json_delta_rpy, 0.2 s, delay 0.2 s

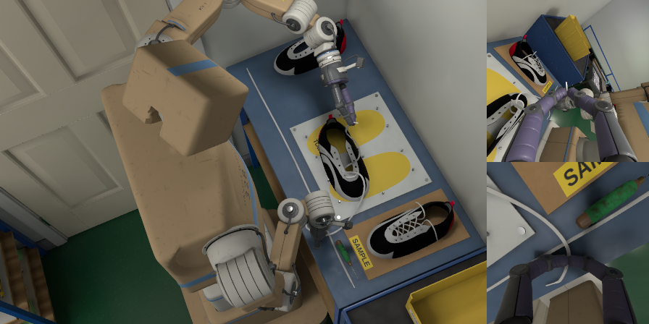R 258 -106 -2, 0 0 -100, -59 -81 0, 0, tips 0 -7 130, 0 6 130. L 416 54 306, -7 -93 -36, -52 -28 81, 0, tips 0 7 147, 0 -9 148. Base. Camera 51 -580 1660, 5 43 -90, 92 -37 -12

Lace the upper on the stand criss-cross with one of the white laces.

{"right": {"position": {"x": -0.7, "y": 0.0, "z": 21.7}, "rotation": {"roll": 0.5, "pitch": -0.3, "yaw": 0.0}}}
